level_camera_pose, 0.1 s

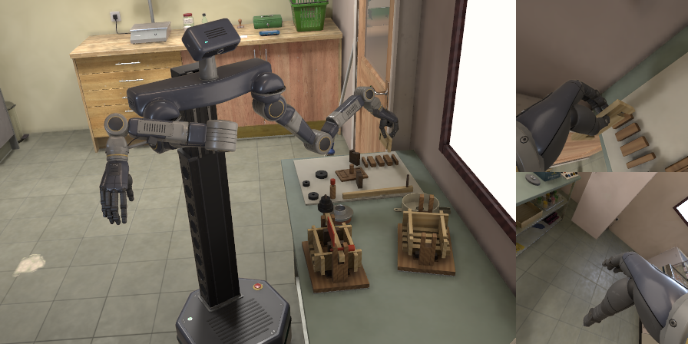R -428 757 1227, 0 100 0, 0 0 -100, 96, tips 15 -12 123, 21 106 124, 4 106 125, -13 107 122, -28 104 102. L 513 966 2056, -1 99 12, -100 0 -6, 6, tips 15 -38 124, 23 -59 125, 6 -58 125, -10 -42 56, -22 -42 51. Base. Camera 1908, -3 48 88, 100 7 0
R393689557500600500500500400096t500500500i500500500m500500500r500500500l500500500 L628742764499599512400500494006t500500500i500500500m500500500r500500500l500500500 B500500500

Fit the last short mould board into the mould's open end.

L628736764499599512400500494000t503478492i498511496m499512495l501500500
